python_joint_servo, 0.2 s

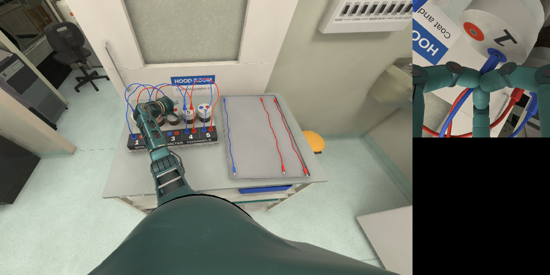R joints -20 43 61 -60 -71 -64, 752 108 989, 75 0 -67, -18 96 -20, 2, tips 0 -9 138, 7 4 132, -9 5 138. Torso joints 686. Base. Head -8 54. Camera 97 -11 1571, 58 -8 -81, -14 -99 0
arm.servo_j([-0.348, 0.757, 1.060, -1.046, -1.240, -1.118])
arm.gripper.move(0.002)
arm.move_thumb(0.000, -0.009, 0.138)
arm.move_index(0.007, 0.004, 0.132)
arm.move_middle(-0.009, 0.005, 0.138)
torso.move(0.686)
base.move(0.000, 0.000, 0.000)
head.move(-0.144, 0.950)

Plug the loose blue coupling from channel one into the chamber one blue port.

arm.servo_j([-0.346, 0.771, 0.987, -1.041, -1.230, -1.101])
arm.gripper.move(0.000)
arm.move_thumb(0.000, 0.002, 0.130)
arm.move_index(0.004, 0.002, 0.130)
arm.move_middle(0.005, -0.003, 0.127)
torso.move(0.685)
